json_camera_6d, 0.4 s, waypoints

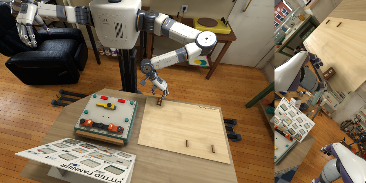R -466 -260 622, 1 62 78, -21 77 -61, 96, tips 15 -12 123, 21 106 124, 4 106 125, -13 107 122, -28 104 102. L 139 21 845, -2 61 79, -92 -33 23, 44, tips 15 -17 125, 24 -77 126, 7 -76 125, -10 -40 66, -21 -39 59. Base. Camera 772, -1 -62 -78
{"right": {"position": [-0.466, -0.260, 0.622], "rotation": [0.978, 0.158, -0.135, -0.207, 0.766, -0.609], "gripper": 0.096, "thumb": [0.015, -0.012, 0.123], "index": [0.021, 0.106, 0.124], "middle": [0.004, 0.106, 0.125], "ring": [-0.013, 0.107, 0.122], "little": [-0.028, 0.104, 0.102]}, "left": {"position": [0.139, 0.021, 0.845], "rotation": [-0.398, 0.724, -0.564, -0.917, -0.326, 0.229], "gripper": 0.044, "thumb": [0.015, -0.017, 0.125], "index": [0.024, -0.077, 0.126], "middle": [0.007, -0.076, 0.125], "ring": [-0.010, -0.040, 0.066], "little": [-0.021, -0.039, 0.059]}, "base": [0.000, 0.000, 0.000]}

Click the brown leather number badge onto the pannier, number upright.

{"right": {"position": [-0.466, -0.260, 0.622], "rotation": [0.978, 0.158, -0.134, -0.207, 0.766, -0.609], "gripper": 0.096, "thumb": [0.015, -0.012, 0.123], "index": [0.021, 0.106, 0.124], "middle": [0.004, 0.106, 0.125], "ring": [-0.013, 0.107, 0.122], "little": [-0.028, 0.104, 0.102]}, "left": {"position": [0.159, 0.039, 0.867], "rotation": [-0.317, 0.748, -0.583, -0.948, -0.264, 0.178], "gripper": 0.045, "thumb": [0.015, -0.017, 0.125], "index": [0.024, -0.077, 0.126], "middle": [0.007, -0.077, 0.126], "ring": [-0.010, -0.040, 0.066], "little": [-0.021, -0.039, 0.060]}, "base": [0.000, 0.001, 0.000]}
